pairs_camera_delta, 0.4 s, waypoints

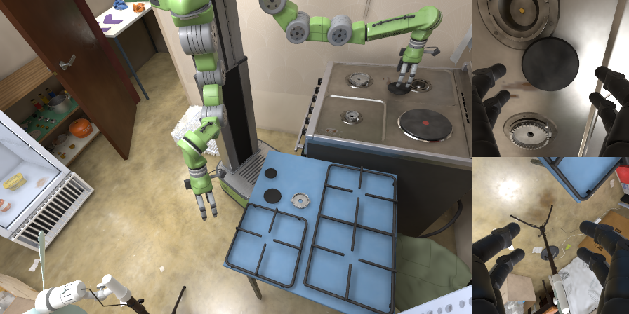R -105 183 880, 12 87 48, 32 42 -85, 69, tips 18 -43 147, 18 42 147, -18 42 147, -18 -42 147. L 767 -368 1126, 16 62 77, -37 76 -54, 104, tips 18 60 146, 18 -60 147, -18 -60 146, -18 60 147. Base. Camera 1659, -16 -62 -76

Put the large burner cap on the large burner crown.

R: position x=+0 y=+0 z=+0 grip=+1 thumb thumb_x=+0 thumb_y=-1 thumb_z=-1 index index_x=+0 index_y=+0 index_z=+0 middle middle_x=+0 middle_y=+0 middle_z=+0 ring ring_x=+0 ring_y=+0 ring_z=+0 | L: position x=+10 y=+35 z=+42 rotation rx=-0.1 ry=+0.2 rz=-0.2 grip=-1 thumb thumb_x=+0 thumb_y=+0 thumb_z=+0 index index_x=+0 index_y=+0 index_z=+0 middle middle_x=+0 middle_y=+0 middle_z=+0 ring ring_x=+0 ring_y=+0 ring_z=+0 | base forward=+0 left=+0 turn_left=+0.0
